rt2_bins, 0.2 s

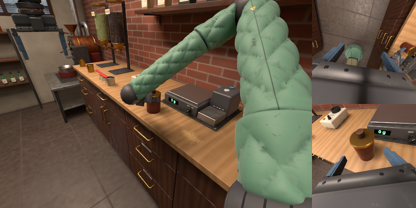R 713 -492 1026, 43 -75 -50, -86 -50 0, 110. L 809 -109 1294, 0 0 -100, 0 -100 0, 110. Camera 133 -63 1388, 67 -56 -48, -64 -77 0

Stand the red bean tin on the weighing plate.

0 133 120 122 128 128 128 0 128 128 128 128 128 128 0
